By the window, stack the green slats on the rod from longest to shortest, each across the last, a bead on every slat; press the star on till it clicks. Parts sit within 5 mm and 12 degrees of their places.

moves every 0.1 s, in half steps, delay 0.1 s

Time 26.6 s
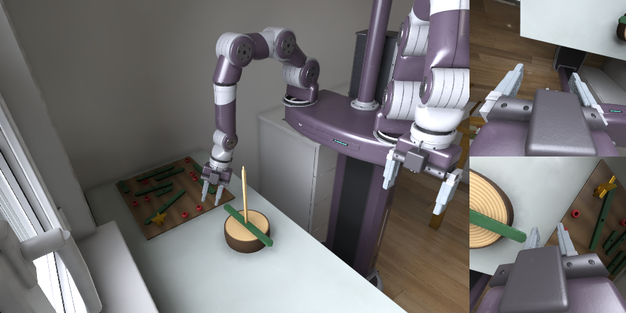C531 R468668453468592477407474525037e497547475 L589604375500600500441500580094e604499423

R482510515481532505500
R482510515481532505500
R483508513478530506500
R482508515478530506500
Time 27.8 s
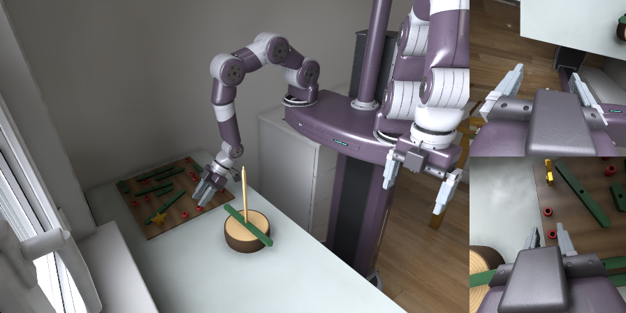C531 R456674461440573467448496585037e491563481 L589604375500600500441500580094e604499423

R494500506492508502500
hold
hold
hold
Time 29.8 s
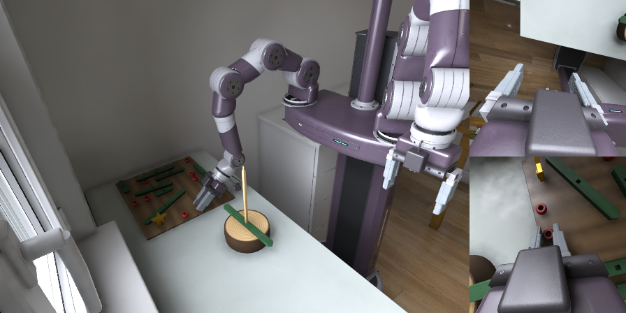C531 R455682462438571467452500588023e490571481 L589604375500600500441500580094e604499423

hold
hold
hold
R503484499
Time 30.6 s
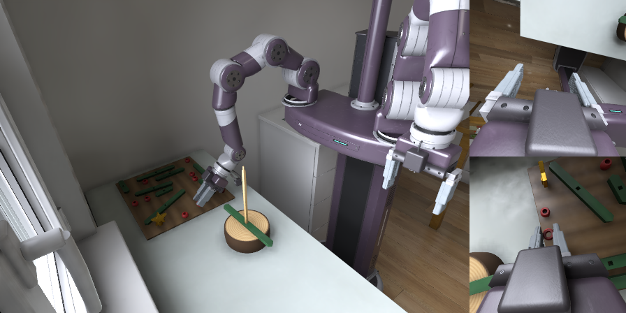C531 R459670460439571465449500586023e492562480 L589604375500600500441500580094e604499423

R542412462497486501500
R547410458499484502500
R548410456500482500500
R547410458500482500500
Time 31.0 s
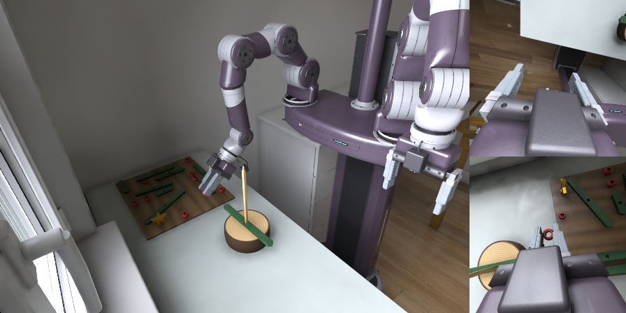C531 R467653452443571459441500581023e502543477 L589604375500600500441500580094e604499423

R548410460500482500500
R547408462498482499500
R547406462498484499500e560414516 Le500502500
R547404465500484500500
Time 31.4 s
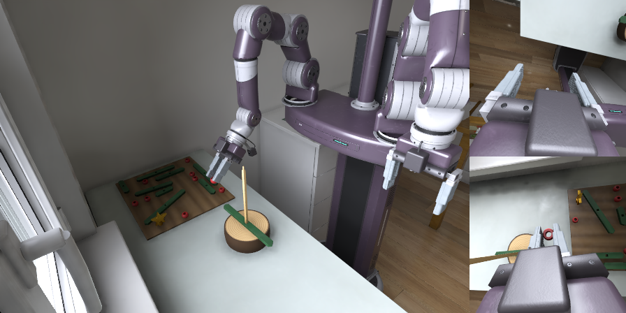C531 R477633444448571452432500573023e515524479 L589604375500600500441500580094e604499423

R546406467500482500500
R552410465498482499500
R558418462498480499500
R562442459500478500500
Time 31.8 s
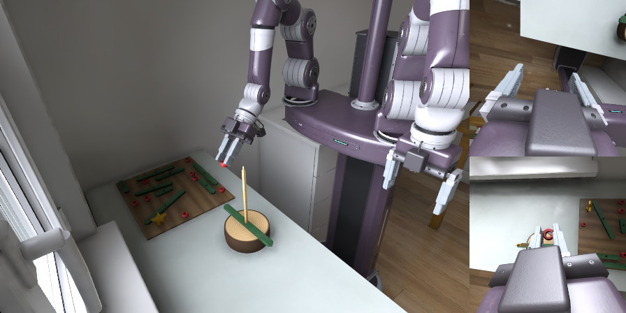C531 R488614436454570446423500564023e530509487 L589604375500600500441500580094e604499423

R561466461500478500500
R546484468498484499500
R530496480498488499500
R515500490
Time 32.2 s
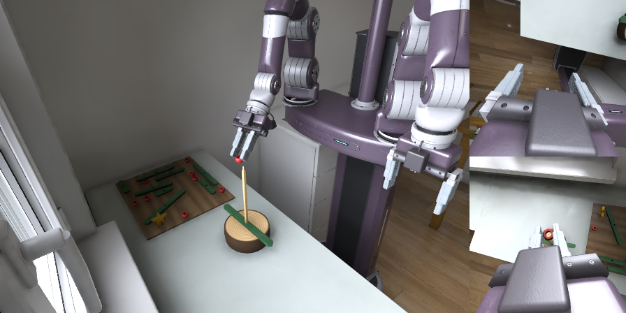C531 R498610429461570441416500555023e536506488 L589604375500600500441500580094e604499423

hold
hold
hold
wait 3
R503506502
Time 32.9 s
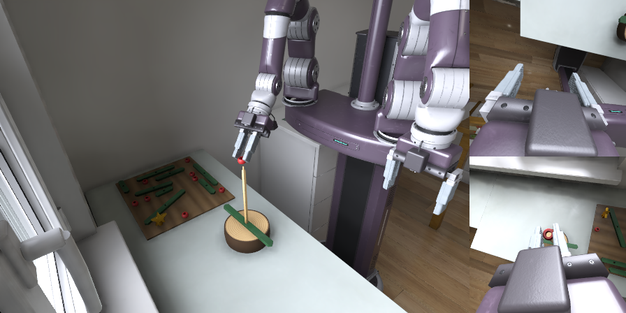C531 R499610429462570440416500554023e536507488 L589604375500600500441500580094e604499423

R505514503
R505516503
R501516503
R501518503
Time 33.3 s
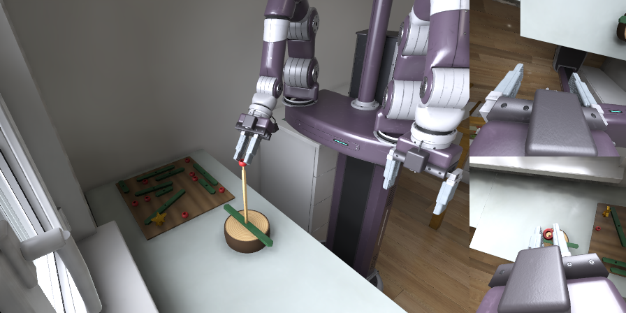C531 R499613429462570440416500554023e535509485 L589604375500600500441500580094e604499423

R501522503
R501526503
R499528502500500500500
R501542503
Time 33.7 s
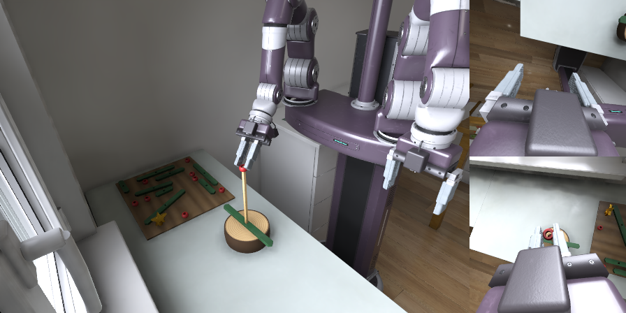C531 R499620429462570440416500554023e532513481 L589604375500600500441500580094e604499423

R502556501
R500578500
R499596502
R499606502
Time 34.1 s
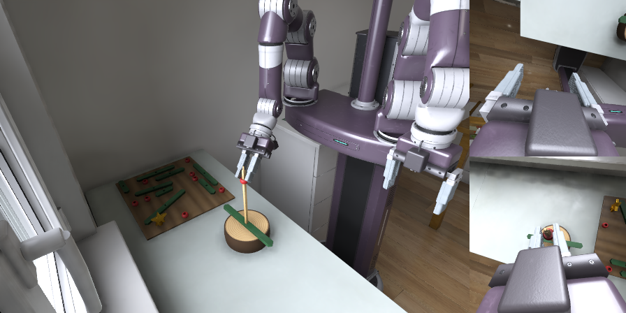C531 R499633429462571440416500554023e525527469 L589604375500600500441500580094e604499423

R501606503
R501606503
R502600504
R502580504
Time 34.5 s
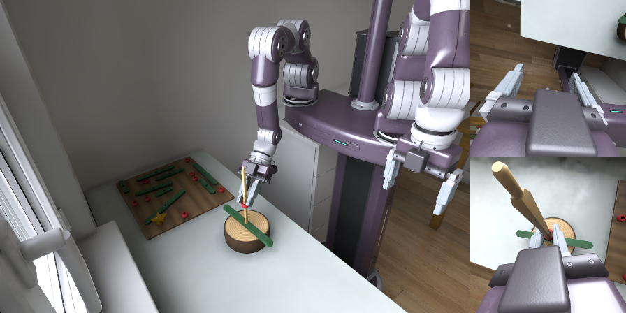C531 R499657429462571440416500554023e519550459 L589604375500600500441500580094e604499423

R502556505
R501532503
R501514503500500500513
R501504503
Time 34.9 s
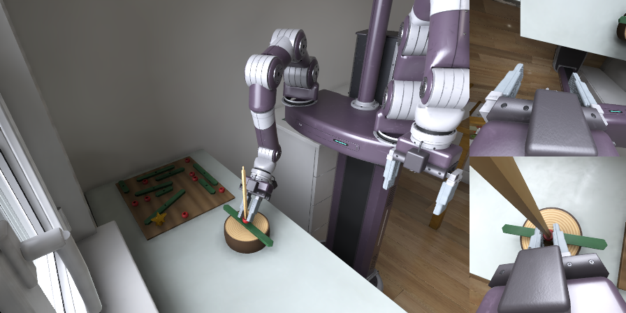C531 R499668429462570440416500554023e517559457 L589604375500600500441500580094e604499423

hold
hold
hold
hold
R508492514
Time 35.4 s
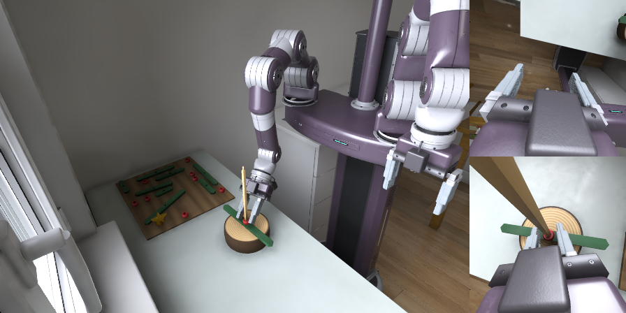C531 R499668429462570440416500554036e517559457 L589604375500600500441500580094e604499423

R517486526
R526478540
R527472554502500501500
R503474573510506499500
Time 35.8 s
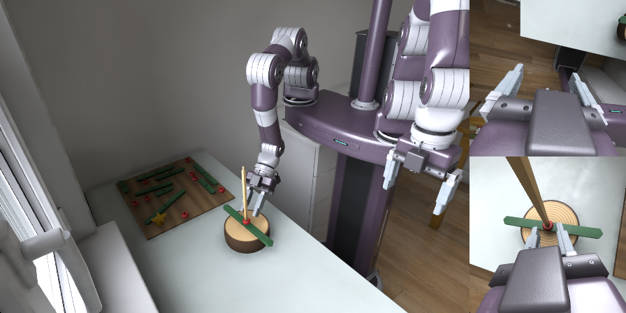C531 R504664437462571441416500554036e518556459 L589604375500600500441500580094e604499423

R472480585519512499500
R441492584526514499500
R418502576530516496500
R407508567530516492500
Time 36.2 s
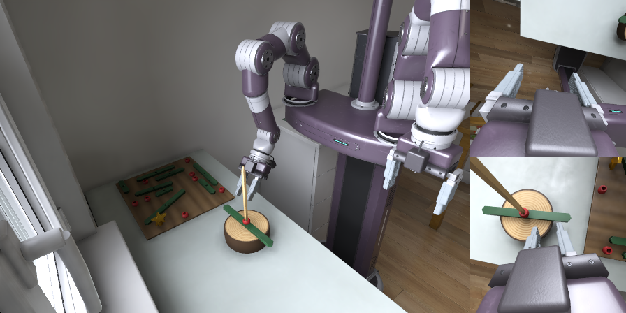C531 R493662454459580457421491560036e508548470 L589604375500600500441500580094e604499423

R406510560529514489500
R405512554528510486500
R405514550528506484500
R404516544526502483500
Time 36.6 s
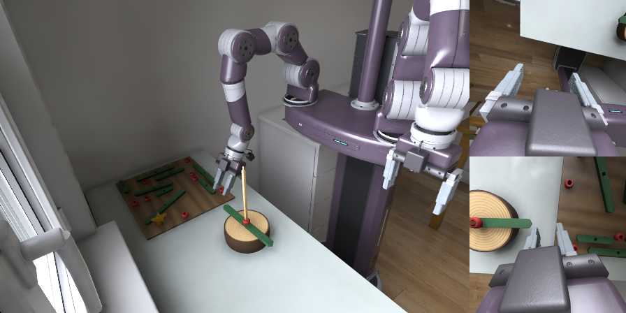C531 R473665465465591477424487563036e497543481 L589604375500600500441500580094e604499423

R402518539524498482500
R403520533522496481500
R403522530519494479500
R403522530517490478500
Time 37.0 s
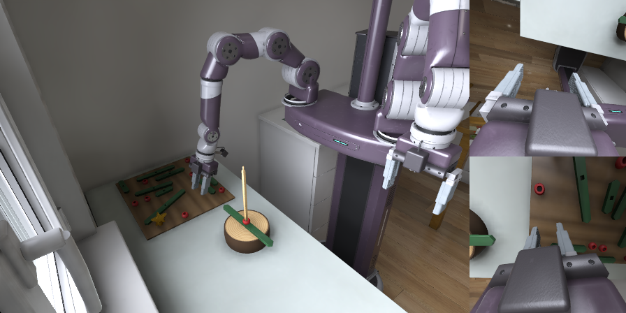C531 R452670472480598492420489559036e487549487 L589604375500600500441500580094e604499423

R409522536513490477500
R421522534511492481500
R435522530509492484500
R455516523506494490500
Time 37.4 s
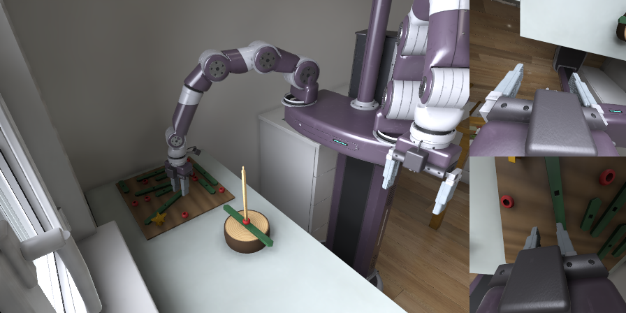C531 R434676479498600499414499552036e479564492 L589604375500600500441500580094e604499423

R475510516504496493500
R489504507
R498500503
hold
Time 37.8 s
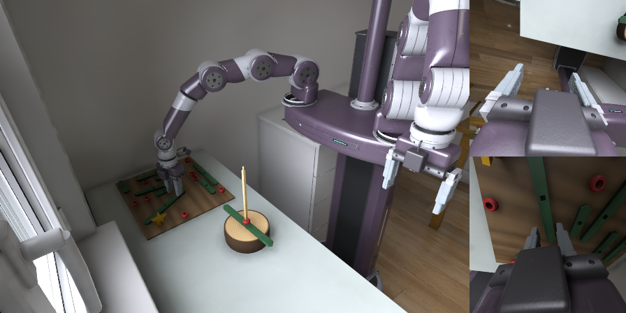C531 R432677481500600500414500550036e477569494 L589604375500600500441500580094e604499423

hold
hold
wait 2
R502506501
R499516502
